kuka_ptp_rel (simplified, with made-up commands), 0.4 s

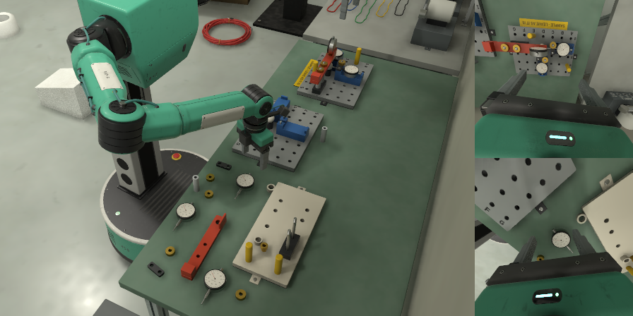R joints 98 37 -107 107 -88 76 0, 551 -144 81, 0 0 -100, 93 -36 0, 76. L joints 106 71 -88 93 96 -106 23, 551 502 273, 0 0 -100, 0 100 0, 110. Torso joints 599. Base. Camera 1019 -975 1028, -38 60 -71, 85 53 0

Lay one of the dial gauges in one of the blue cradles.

R: PTP_REL {A1 -1.25, A2 4.98, A3 -0.95, A4 1.53, A5 -2.07, A6 -0.98, A7 -13.98}
L: PTP_REL {A1 -0.02, A2 0.00, A3 -0.01, A4 -0.05, A5 -0.01, A6 0.02, A7 -0.05}
